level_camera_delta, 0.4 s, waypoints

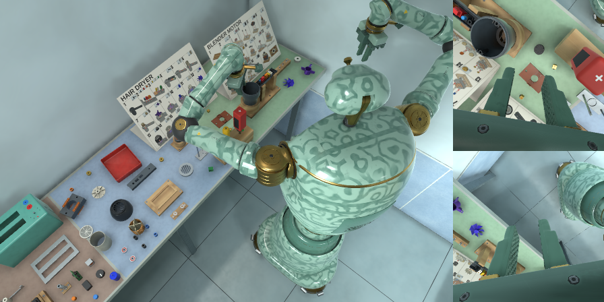R 488 868 919, 0 100 0, 32 0 -95, 25. L 23 959 852, 16 97 19, -29 23 -93, 34. Base. Camera 2029, -3 86 50, 100 4 0

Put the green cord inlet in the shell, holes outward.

R500500500500500500500 L433511395497564518500 B500500500
